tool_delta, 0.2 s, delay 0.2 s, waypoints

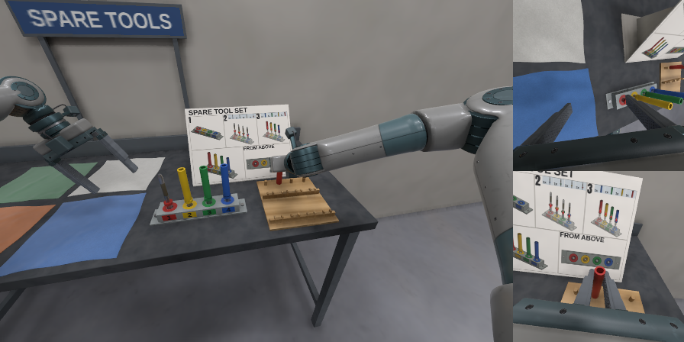R 88 360 623, -13 54 83, 99 0 16, 21. L -427 319 472, 42 91 8, 88 -42 19, 128. Base. Head -11 32. Camera 449, 0 53 85, 100 0 0

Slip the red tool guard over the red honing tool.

R534500479500501500491 L500500500501501499500 B500500500 E496499
